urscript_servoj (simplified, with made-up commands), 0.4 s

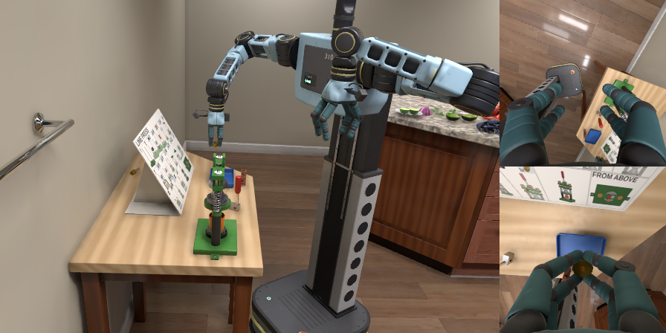R joints 72 93 -104 129 -111 65 -26, 305 -360 926, 0 -1 -100, -41 -91 1, 0, tips 19 -7 130, 19 8 130, -19 7 130, -19 -7 130. L joints 86 85 -65 140 -73 104 46, 303 277 1166, -1 0 -100, 98 -18 -1, 54, tips 18 35 131, 19 -35 131, -19 -36 131, -19 35 131. Torso joints 810. Base. Camera 1007 953 1455, -51 -77 -39, -84 53 6
right: servoj([1.2552, 1.6280, -1.8235, 2.2431, -1.9403, 1.1272, -0.4465])
right: rq_move(255)
right: set_thumb([0.019, -0.007, 0.130])
right: set_index([0.019, 0.008, 0.130])
right: set_middle([-0.019, 0.007, 0.130])
right: set_ring([-0.019, -0.007, 0.130])
left: servoj([1.4995, 1.4871, -1.1291, 2.4438, -1.2810, 1.8177, 0.8080])
left: rq_move(132)
left: set_thumb([0.018, 0.035, 0.131])
left: set_index([0.019, -0.035, 0.131])
left: set_middle([-0.019, -0.036, 0.131])
left: set_ring([-0.019, 0.035, 0.131])
set_torso([0.810])
set_base([0.000, 0.000, 0.0000])

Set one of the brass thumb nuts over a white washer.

right: servoj([1.3297, 1.3978, -1.7053, 2.2671, -1.8467, 1.3163, -0.8197])
right: set_thumb([0.018, -0.003, 0.128])
right: set_index([0.019, 0.001, 0.127])
right: set_middle([-0.019, 0.000, 0.127])
right: set_ring([-0.019, -0.001, 0.127])
left: servoj([1.4997, 1.4887, -1.1288, 2.4444, -1.2802, 1.8170, 0.8074])
left: set_middle([-0.019, -0.035, 0.131])
set_base([0.000, 0.000, 0.0001])
